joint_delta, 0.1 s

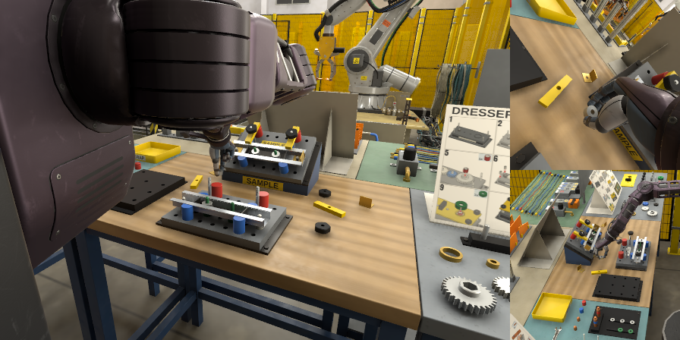R joints 88 16 -115 71 57 -46 73, 637 -32 55, 0 0 -100, 100 6 0, 17, tips 13 24 104, 20 52 105, 5 53 105, -8 33 51, -18 33 45. Torso joints 702. Base. Camera -182 -252 366, 93 13 -34, 14 -99 2

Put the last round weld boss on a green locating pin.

R568602479672508539429485t502518494i499491497m500492496r500500499l500500499 T497 B500500500
